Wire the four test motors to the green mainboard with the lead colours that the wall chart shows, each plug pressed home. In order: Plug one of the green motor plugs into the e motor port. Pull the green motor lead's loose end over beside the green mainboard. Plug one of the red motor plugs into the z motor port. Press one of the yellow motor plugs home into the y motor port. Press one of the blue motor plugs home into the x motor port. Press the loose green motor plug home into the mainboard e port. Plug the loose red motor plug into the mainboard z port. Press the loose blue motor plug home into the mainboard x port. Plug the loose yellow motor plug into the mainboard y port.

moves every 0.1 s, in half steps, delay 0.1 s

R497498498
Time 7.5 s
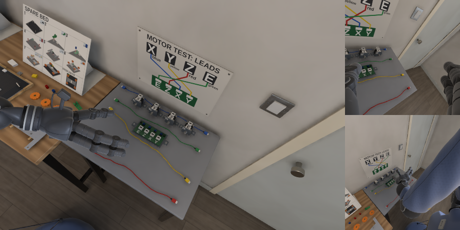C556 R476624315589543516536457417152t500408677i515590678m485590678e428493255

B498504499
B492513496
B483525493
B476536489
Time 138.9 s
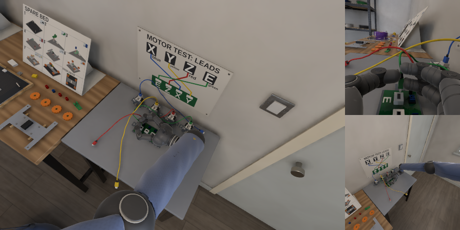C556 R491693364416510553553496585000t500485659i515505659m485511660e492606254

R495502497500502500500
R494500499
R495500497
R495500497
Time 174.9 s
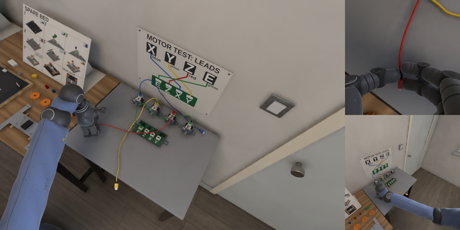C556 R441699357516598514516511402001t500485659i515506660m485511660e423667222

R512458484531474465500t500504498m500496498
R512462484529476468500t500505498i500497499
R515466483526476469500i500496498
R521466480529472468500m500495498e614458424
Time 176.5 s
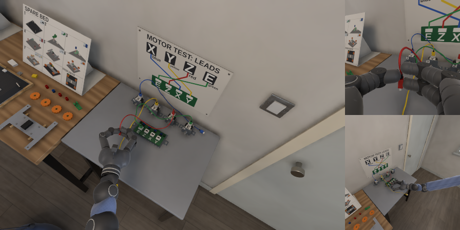C556 R478676342492517598599510506000t500485659i515506660m485511661e502616159

R577500497517442484500
R578504503514442488500
R568506508511450490500
R555506513506460494500
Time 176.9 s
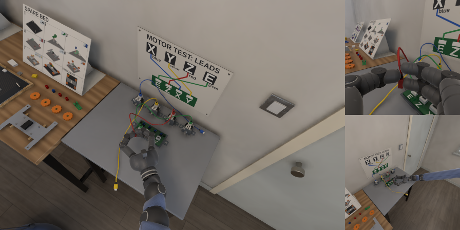C556 R491677341459509591591500541000t500485659i515506660m485511661e508610165

R543508517503464495500
R539508517502466497500
R532510520501468498500
R524516526500470500500
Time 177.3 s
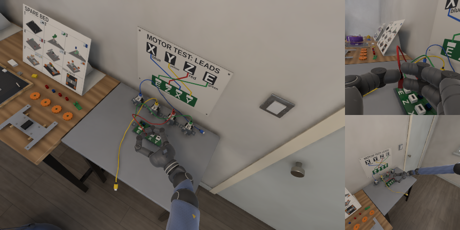C556 R500680344438507578578496563000t500485659i515506660m485511661e512607182

R519518530500470500500
R516520531500472500500
R513518532500472500500
R502520534497474501500
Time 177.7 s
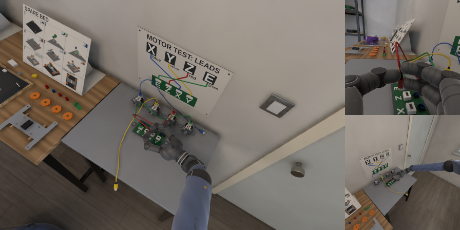C556 R504685350421506561561496579000t500485659i515506660m485511661e510604214

R492520540497476501500
R482522541497478501500e431520652
R476518535498486499500e437526611
R473516526e451526573
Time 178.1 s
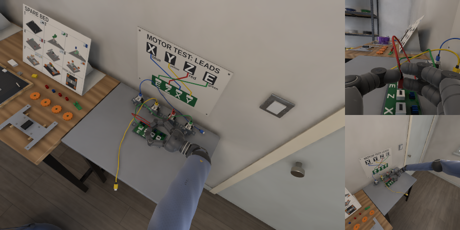C556 R502690357413506549549498587000t500485659i515506660m485511661e500605240

R481508512500500500500t500505498e467522539
R488500504500500500500t500503498i500498499m500496498
hold
hold
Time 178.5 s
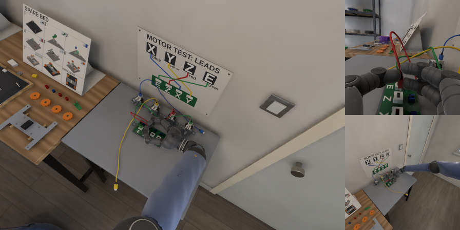C556 R500691359413506548548498587001t500485659i515506660m485511661e498606243

hold
hold
R495494497
R493494496
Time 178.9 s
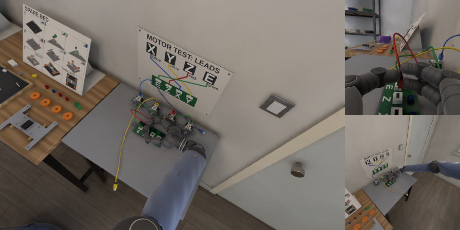C556 R500692360413506549549498587001t500485659i515506660m485511661e498607243

hold
hold
hold
hold
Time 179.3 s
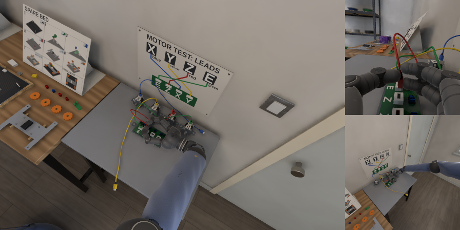C556 R500692359413506549549498587001t500485659i515506660m485511661e499606242

hold
hold
hold
R497496498
R497500498497498498500
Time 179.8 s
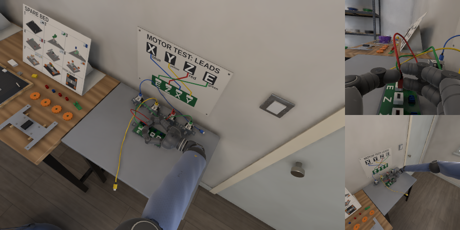C556 R500692359413506549549498587001t500485659i515506660m485511661e499606242

R495504497492496498500
R494504499492496498500
R494504499494498499500
R494502499
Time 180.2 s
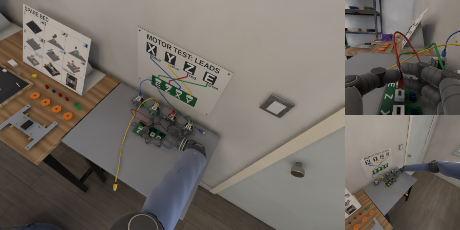C556 R500693359412509546547502588001t500485659i515506660m485511661e498605245

R495502497498500499500
R495502497
R497500498
R496500500
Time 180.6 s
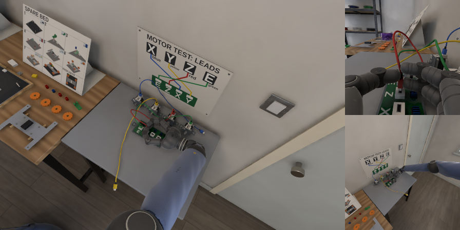C556 R500695359412510546547502588001t500485659i515506660m485511661e497606245

R497500498
R495500497
R495500497
R495500497
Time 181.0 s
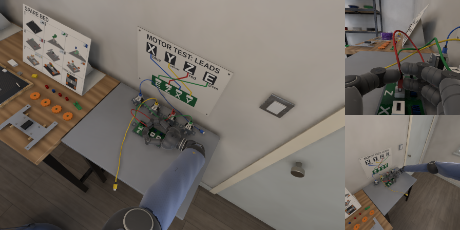C556 R500696359412510546547502588001t500485659i515506660m485510661e496607247

R495500497
R495494497t500504498
hold
R497494498
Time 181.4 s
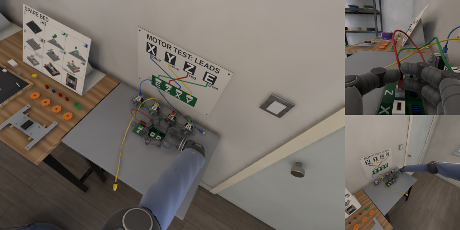C556 R500696359412510546547502588001t500485659i515506660m485510661e496607247

hold
hold
hold
hold
R495496497t500507497i500495498m500494497
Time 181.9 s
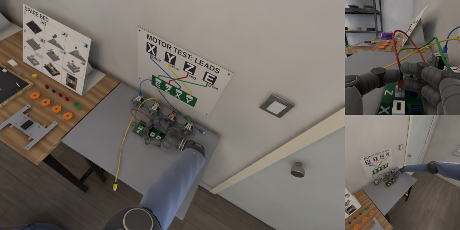C556 R500696359412510546547502588001t500485659i515506660m485510661e496607247

R495500497504500498500t500510495i500493496m500492496
R496502495507500497500
R494504494508500495500t500511494i500492496m500490495
R494508494508500495500t500513493i500491495m500488494
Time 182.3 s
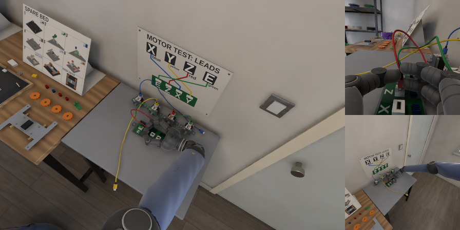C556 R500696359412510546546498589000t500486659i515504660m485510660e496607247

R494510494508500495500t500515491i500490494m500487493
R493512496508500495500t500517490i500488493m500485492
R493512496t500518488i500487492m500484491
R494512494t500519487i500486491m500483490
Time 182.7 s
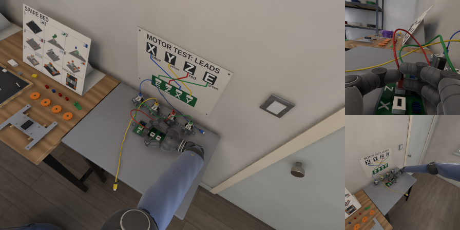C556 R500697358412510547546493588000t500486659i515504659m485510661e495608247

R493516493501500498500
R493518493
R493518493
hold
